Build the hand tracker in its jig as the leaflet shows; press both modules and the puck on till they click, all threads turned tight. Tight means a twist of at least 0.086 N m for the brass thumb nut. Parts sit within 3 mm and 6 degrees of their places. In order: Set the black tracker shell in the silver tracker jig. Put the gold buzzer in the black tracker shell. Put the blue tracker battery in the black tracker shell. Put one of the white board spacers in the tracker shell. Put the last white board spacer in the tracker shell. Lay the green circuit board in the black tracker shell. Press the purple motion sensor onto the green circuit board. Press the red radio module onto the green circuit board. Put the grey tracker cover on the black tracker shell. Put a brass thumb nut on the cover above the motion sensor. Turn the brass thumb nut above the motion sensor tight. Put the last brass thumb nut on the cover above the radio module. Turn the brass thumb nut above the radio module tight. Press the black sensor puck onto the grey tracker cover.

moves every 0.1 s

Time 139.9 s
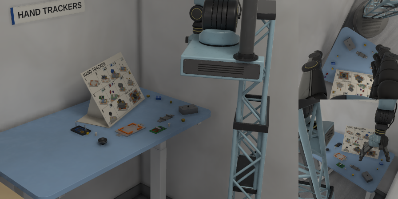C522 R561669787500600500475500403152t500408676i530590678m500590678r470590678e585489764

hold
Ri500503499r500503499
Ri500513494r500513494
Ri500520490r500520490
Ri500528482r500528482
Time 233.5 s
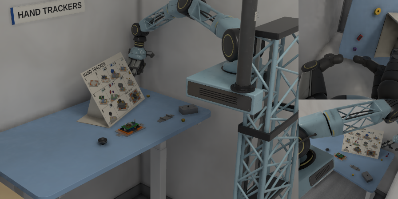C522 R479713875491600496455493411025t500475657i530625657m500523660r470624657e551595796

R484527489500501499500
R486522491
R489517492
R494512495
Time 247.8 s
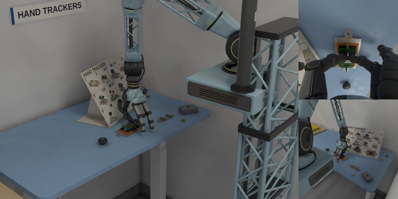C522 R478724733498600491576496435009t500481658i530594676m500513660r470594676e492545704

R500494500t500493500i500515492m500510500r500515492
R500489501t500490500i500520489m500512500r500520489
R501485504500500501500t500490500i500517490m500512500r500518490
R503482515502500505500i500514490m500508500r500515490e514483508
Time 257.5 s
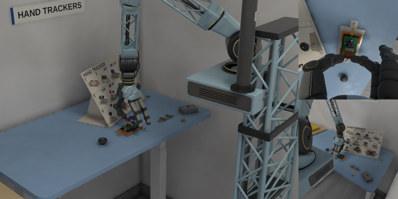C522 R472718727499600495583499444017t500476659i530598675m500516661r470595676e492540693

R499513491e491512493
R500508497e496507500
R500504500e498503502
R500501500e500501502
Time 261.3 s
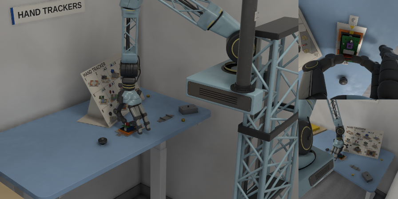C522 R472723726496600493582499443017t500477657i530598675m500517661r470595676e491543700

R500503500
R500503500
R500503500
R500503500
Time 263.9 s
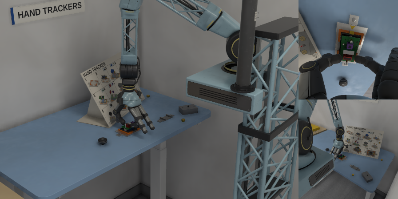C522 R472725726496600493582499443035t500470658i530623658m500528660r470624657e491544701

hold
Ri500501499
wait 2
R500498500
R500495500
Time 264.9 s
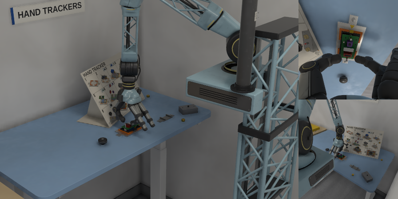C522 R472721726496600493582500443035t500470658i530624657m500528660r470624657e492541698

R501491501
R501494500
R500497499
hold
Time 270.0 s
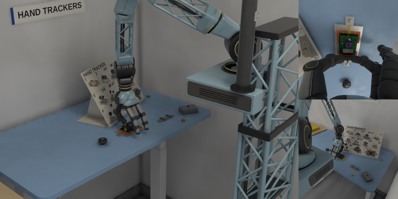C522 R472723726504600496576495435016t500478658i530594676m500517661r470594676e487548684

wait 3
R500502500t500509496m500486493
R500504500t500499500m500499500
R500504500m500501500
hold
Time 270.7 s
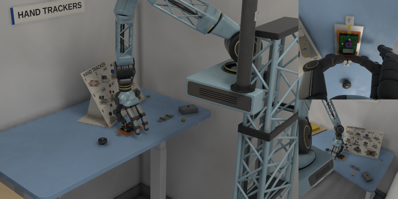C522 R471723726504600496576495435016t500478658i530594676m500517661r470594676e486548685

R500502500t500498500m500502500
R500500500
R500498500t500494500i500502499m500506501r500502499
R500495500t500493500i500515492m500510500r500515492
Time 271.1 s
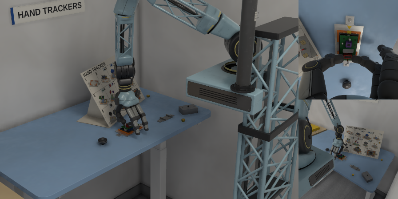C522 R471723726504600496576495435021t500475658i530595676m500519661r470594676e486548684

R501491500t500491500i500520489m500511499r500520489
R502488501500500501500t500490500i500517490m500511499r500520488
R508486506501499505500t500489505i500514490m500511503r500517488
R514485510502498508500t500488510i500512491m500511509r500511491e522472536
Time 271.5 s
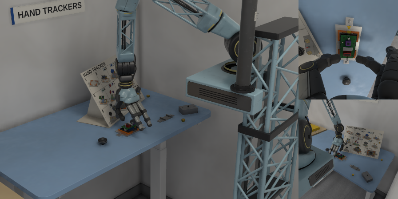C522 R472719727501600497577497436044t500465659i530614665m500532661r470616664e490543687

R515488510501497508500t500489514m500511514r500508494e522476538
R511493508501497506500t500489514i500506495m500507513e518484534
R509496506501497505500t500490509m500510509r500502498e516489531
R509497506501497505500t500490505m500511505e514491528
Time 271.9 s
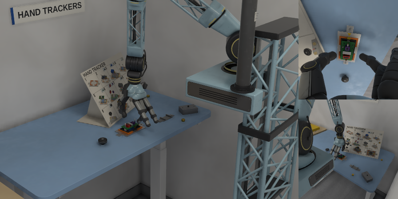C522 R477715731491600499579507439071t500451675i530624658m500545676r470624657e498535702

R510496506501497505500t500489501m500513502e512493524
R511497505501496504500t500489500m500512501e506496510
R510497506501496504500t500487499m500512500e500499496
R515497510502495505500t500490499m500510500e494503485
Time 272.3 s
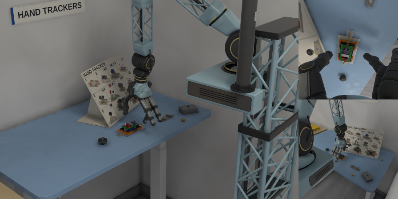C522 R482714733485599500581513443099t500437676i530625657m500560678r470624657e501533706

R525495517503491507500
R532493524505487507500t500497500e492506490
R535493527506485503500e497504502
R537494528506485500500
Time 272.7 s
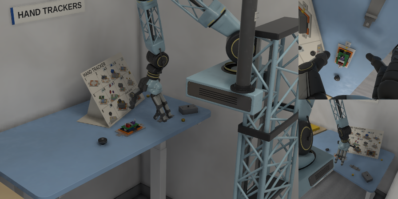C522 R494711743476597503588523459111t500432676i530625657m500566678r470624657e498535703

R537496527506485498500
R536497526506485496500
R537497526506485496500
R537498528505485497500
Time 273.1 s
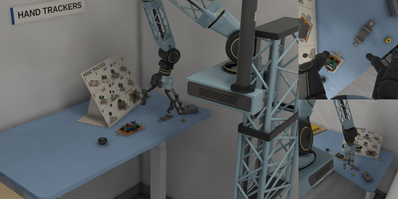C522 R509709754479598506596522482112t500431676i530625657m500566678r470624657e497537707

R537499528505485497500
R537500527505485496500
R536500527505485496500
R537501527505485496500e492520517
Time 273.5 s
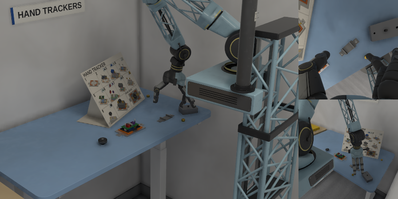C522 R525709766482598509598517506112t500431676i530625657m500566678r470624657e496543715

R537503527506486496500
R536504527507487495500
R536505527508488493500
R534508525508490493500
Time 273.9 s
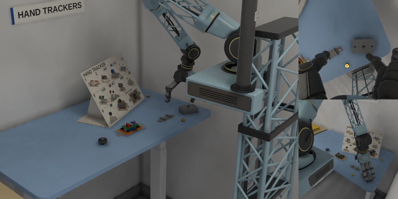C522 R541710778487598515596509528112t500431676i530625657m500566678r470624657e492553722

R529510521507493494500e486535509
R523512517506496496500
R515513510
R508512505502500499500
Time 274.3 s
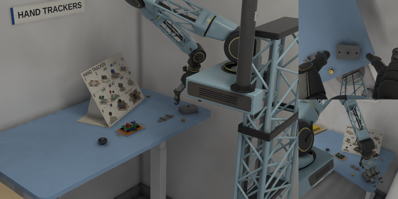C522 R551715786491597521594501535112t500431676i530625657m500566678r470624657e487566727

R503509502
R500505500
hold
hold
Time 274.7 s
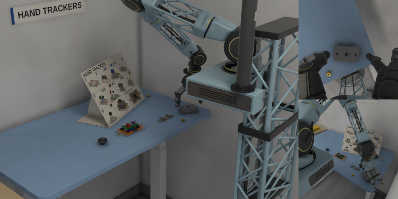C522 R552718786492597522594500535112t500431676i530625657m500566678r470624657e486570728

hold
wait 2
R499503499t500505500m500498500
R497507497t500507500m500496500
R497510497
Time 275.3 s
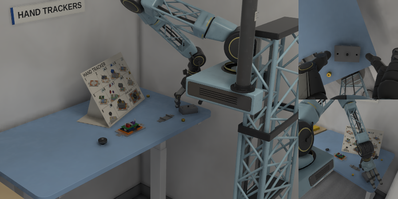C522 R551720785492597522594500535105t500436676i530625657m500564678r470624657e486571728

R498511498499499500500t500503500m500495500
R500512499m500495500
R500511500500500500500m500495500
R499509500t500502500m500495500
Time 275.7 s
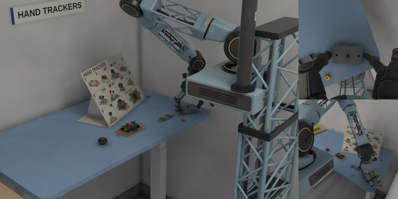C522 R551725785492597521593500536099t500437676i530625657m500559678r470624657e485576729

R499505500t500503500m500495500
R500502500t500504500m500495500
Rt500504500m500495500
Rm500495500
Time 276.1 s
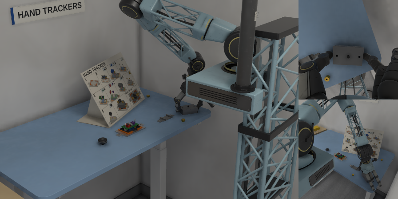C522 R550726785492597521593500536090t500440676i530625657m500553678r470624657e484577729

Rt500503500m500495500
R500498500t500503500m500495500
R500495500t500504500m500495500
R500491500t500502500i500499501r500500501
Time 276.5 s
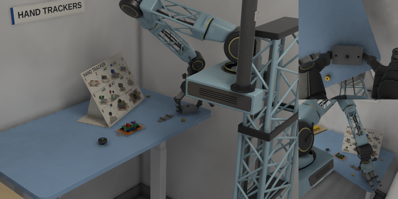C522 R550724785492597522593500536085t500442676i530625657m500550678r470624657e484576729

R500489500t500505500i500495505m500490499r500497503
R500488500t500509500i500493506m500485498r500493506
R501488500t500510500i500493506m500485498r500493506
R501490500t500512499i500492506m500484498r500492506
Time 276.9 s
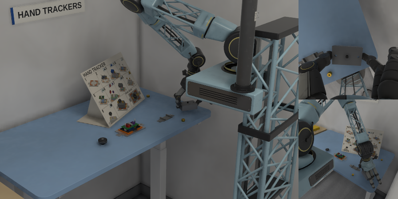C522 R550719785492597522593500536083t500442676i530618663m500549678r470619662e486571728

R501494500i500492506r500492506
R500497500i500492506r500492506
Rt500511500i500492505r500492505
Ri500492505r500492505
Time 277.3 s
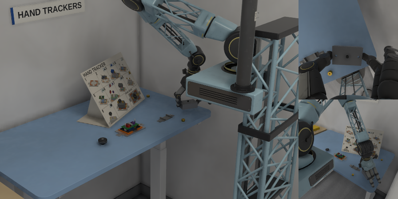C522 R551718785492597522593500536083t500443676i530608670m500549678r470609669e486569727

Ri500493504r500492505
R499499500i500493504r500492505
R497495498i500494503r500492504e500496494
R493489495500499500500e501489488
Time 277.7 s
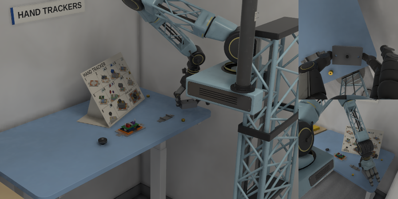C522 R550717784492597521593500536083t500443676i530600674m500549678r470599674e486568726

R485486488499498500500i500496502e500480479
R475485482498496500500i500496502r500496502
R465486475498493501500
R458488470498491501500
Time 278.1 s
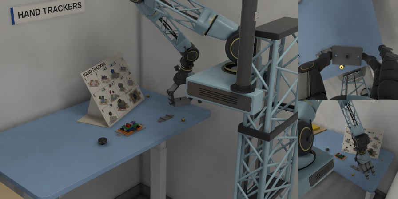C522 R538711776489598519590502543083t500443676i530597676m500549678r470595676e487558715

R455491467498491501500e500476455
R454493467498490501500e500480455
R454495467499490501500
R454496467500490502500
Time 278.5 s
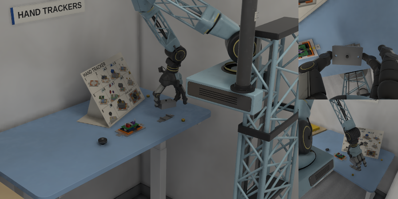C522 R518708761486598515583503555083t500443676i530596676m500549678r470594677e487549695

R454498467500490502500
R454499468500490503500
R454501467501490503500
R455502467501491503500e501499459
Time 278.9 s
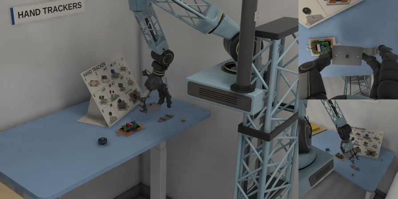C522 R498708747481597514574505567083t500443676i530596676m500549678r470594677e489544679

R454505466502491502500e501502460
R456507468503492500500e502502464
R460510472502494498500e502502472
R467512477502496497500e500504481
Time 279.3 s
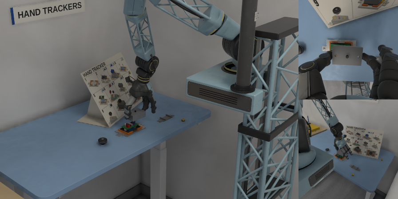C522 R480711733481597515567502574083t500443676i530596676m500549678r470594677e489545664

R478515485501498498500e496509489
R489515492
R496512497
R499507499
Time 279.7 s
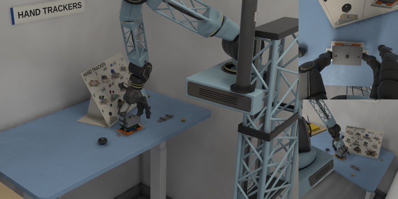C522 R475717730482597516566500575083t500443676i530596676m500549678r470594677e487550660

hold
hold
hold
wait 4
R500502500
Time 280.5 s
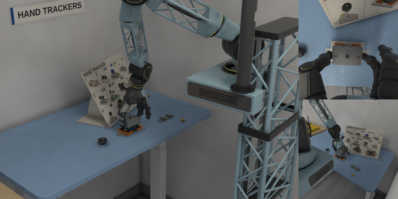C522 R475717730482597516566501575083t500443676i530596676m500549678r470594677e487551660

R500503500
R500503500500499499500
R500503500
R500504500
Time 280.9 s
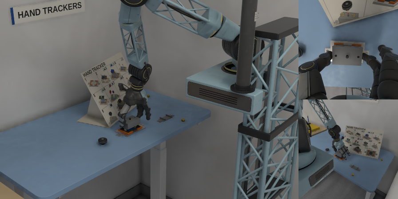C522 R475719730482597516566500575083t500443676i530596676m500549678r470594677e486552660

R500504499
R500503499
hold
R500501500
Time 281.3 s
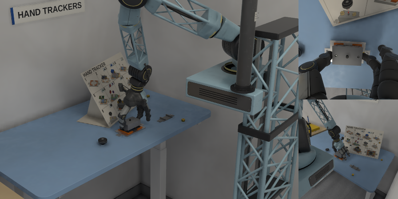C522 R475720730482597515566500575083t500443676i530596676m500549678r470594677e485553660

R500501500
R500502500
R500503500
R500504500
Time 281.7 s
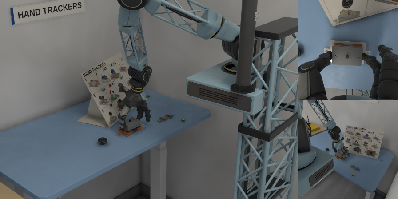C522 R475721730482597515566500575083t500443676i530596676m500549678r470594677e485555659

R501504500
hold
R500501501
hold
R500501500
